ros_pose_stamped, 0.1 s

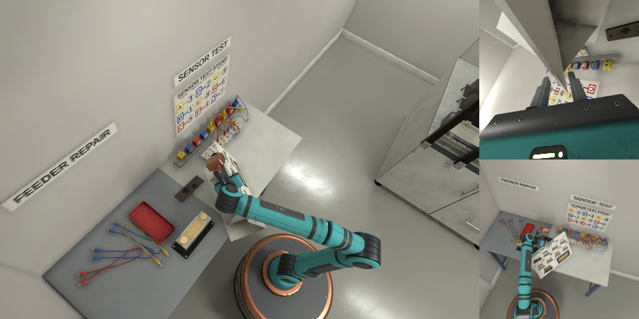R 568 29 262, 43 -65 -62, 42 76 -50, 35. Camera 302 538 1339, 22 -48 -85, -77 -62 15
pose: {position: {x: 0.5683, y: 0.0290, z: 0.2620}, orientation: {x: 0.132, y: 0.891, z: -0.321, w: 0.291}}
gripper: {position: 0.0352}

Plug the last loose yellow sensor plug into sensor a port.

pose: {position: {x: 0.5668, y: 0.0274, z: 0.2583}, orientation: {x: 0.133, y: 0.891, z: -0.321, w: 0.291}}
